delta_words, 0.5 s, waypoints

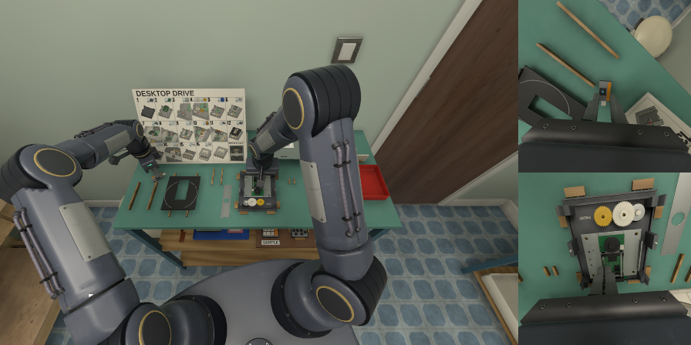R 12 679 455, 0 99 14, -100 0 0, 2. L -410 685 488, -1 100 0, -57 0 82, 19. Base. Head -15 54. Camera 725, 0 82 58, 100 0 0

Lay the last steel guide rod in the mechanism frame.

R down 11 away 1 tipaway 0 close 2 L right 0 B500500500
